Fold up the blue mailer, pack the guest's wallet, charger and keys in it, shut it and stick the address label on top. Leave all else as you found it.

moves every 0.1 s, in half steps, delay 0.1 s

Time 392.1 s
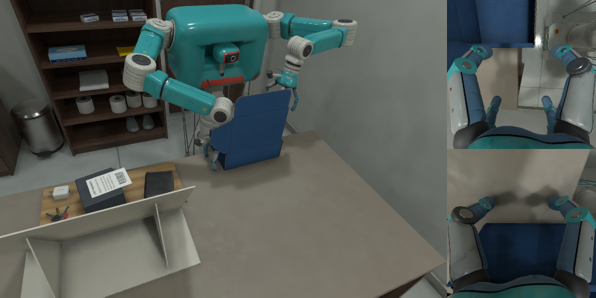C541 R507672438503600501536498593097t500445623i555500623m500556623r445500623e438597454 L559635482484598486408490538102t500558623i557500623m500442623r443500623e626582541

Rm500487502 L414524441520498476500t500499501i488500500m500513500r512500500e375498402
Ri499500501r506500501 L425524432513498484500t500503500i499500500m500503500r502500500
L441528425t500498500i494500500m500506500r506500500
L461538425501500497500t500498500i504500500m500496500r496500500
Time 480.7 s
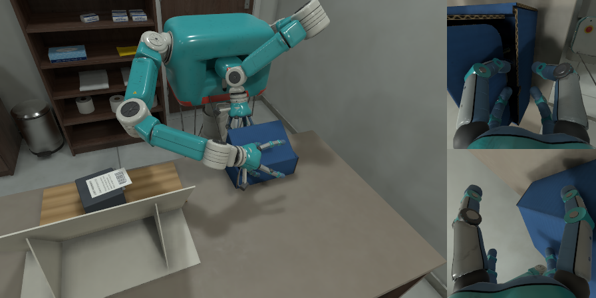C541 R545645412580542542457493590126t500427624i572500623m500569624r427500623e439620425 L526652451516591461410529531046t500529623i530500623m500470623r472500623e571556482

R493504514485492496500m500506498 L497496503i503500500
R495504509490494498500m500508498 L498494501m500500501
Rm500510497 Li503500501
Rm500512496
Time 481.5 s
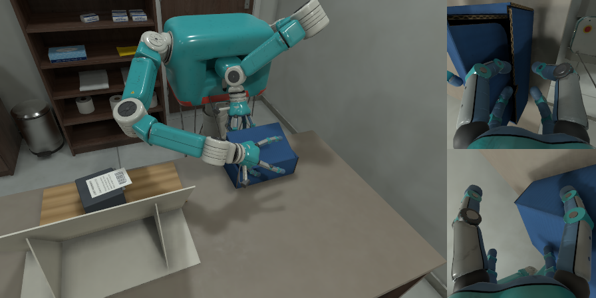C541 R545645414580543541453503588125t500427624i572500623m500566626r427500623e437620425 L525652452516591462410529531044t500529623i528500623m500471623r472500623e571556482

R498506505485496496500i501500500m500517492 L504442509513502505500e533466521
R497502508484494494500 L508436494522500510500
L522456471524500511500i499500500
R498496501493498499500m500505498 L537488454525500509500
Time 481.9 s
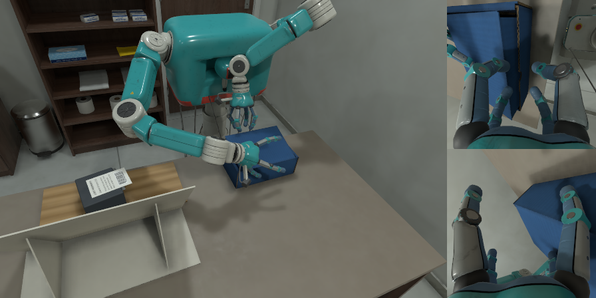C541 R545646415581544539452512587126t500427624i572500624m500578620r427500623e436621425 L526641453513594469409523534044t500529623i531500624m500471623r472500623e577550486

R500492496m500503499 L543508444524500509500m500501500
R500486491m500501500 L539516448522500510500i498500500
R502468484m500497502 L526528465519500509500
R501454478m500492504 L514538481518500507500
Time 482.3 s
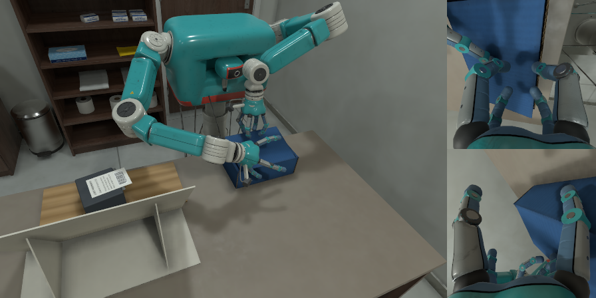C541 R545645414581544538451515586126t500427623i573500624m500582619r427500623e436620425 L534642443505599486408510538044t500529623i530500624m500471623r472500623e588559484

R484454474m500492504 L504534494512500503500
R467462473 L499524498507500501500
R452466475m500497501e470480496 L498518501505500502500
R450470476e466480497 L498514501505500502500
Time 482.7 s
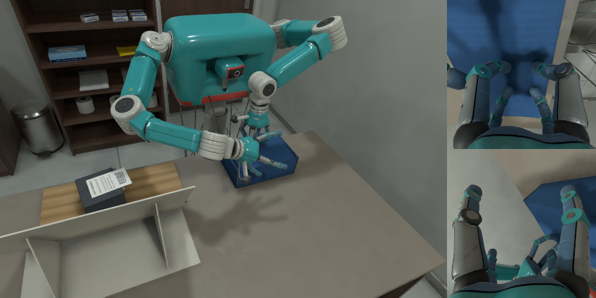C541 R542637408581544538451515586126t500427623i573500624m500574623r427500623e436616424 L536649440501600497408503538043t500529623i529500624m500472623r472500623e590567481

R456474480e474496500 L500510500
R465480485e484506503 L501508502503500501500
R479488492e493508503 Li501500500m500499500
Re498502501 Li501500500m500499500
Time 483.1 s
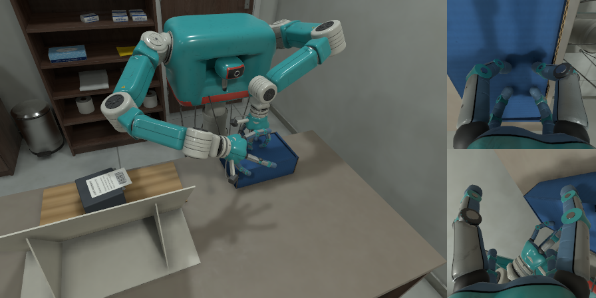C541 R533632404581544538451515586126t500427624i573500624m500573623r427500623e430614424 L536651440500600499408500538043t500529623i528500623m500472623r472500623e590570480

hold
L499504503
Ri500500499 Li501500500
Ri504500498r496500498
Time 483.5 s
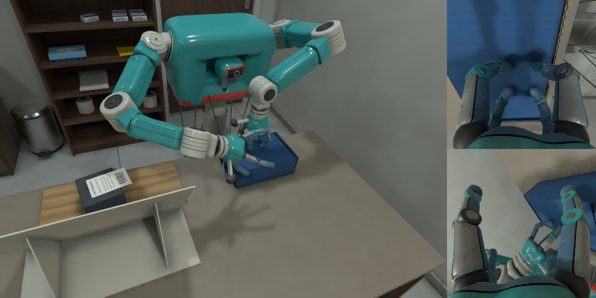C541 R532631403581544538451515586126t500427624i573500624m500573623r427500623e430615424 L536651440500600500408500538043t500529623i528500623m500472623r472500623e590570480

Ri511500495r488500494 Li502500501m500499501
Ri516500491r483500491
Ri515500491r488500493
Ri511500493r490500493 Lm500498501
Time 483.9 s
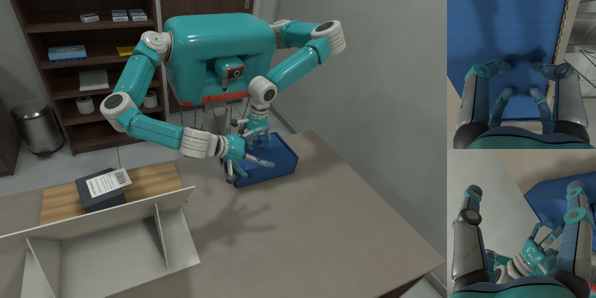C541 R532631403581544538451515586126t500427624i582500619m500573623r417500618e430615424 L536651440500600500408500538043t500529623i528500623m500472623r472500623e590570480

Ri509500493r493500494
Rr493500494
Rr495500496
R498498501t500504500i503500497m500496500 Lt500495500i498500501m500502501r503500500
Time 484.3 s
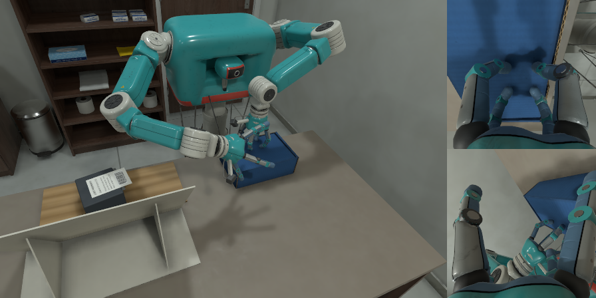C541 R532631403581544538451515586126t500427624i593500611m500573623r407500611e430615424 L536651440500600500408500538043t500529623i528500623m500472623r472500623e590570480

R487498499496502500500t500512500m500488500 L501496502i496500501m500504501r504500501
R471496497489504500500m500488500 L502488504t500495500
R446494495482508503500t500509499m500490499 L505472502t500497500i494500500m500506500r505500500
R425492493476512504500t500506499m500490499 L512456502t500493497i490500496m500510496r510500496
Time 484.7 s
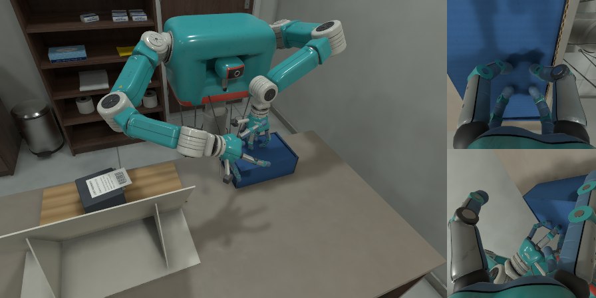C541 R529631402582546536452518586111t500438624i594500611m500562624r403500608e426614424 L536651440500600500408500538036t500524623i526500624m500474624r475500624e590570480

R407492492469516505500t500506500m500489500e398474527 L528448499t500485493i480500490m500520490r520500490
R398494490466518506500t500505500m500488500e390464537 L544446496t500501500i500500501m500500501r500500501
R392496492464518507500t500506500m500487500e388460548 L563446495t500506503
R393500498461518506500t500507500m500488500 L574448494i510500505m500491505
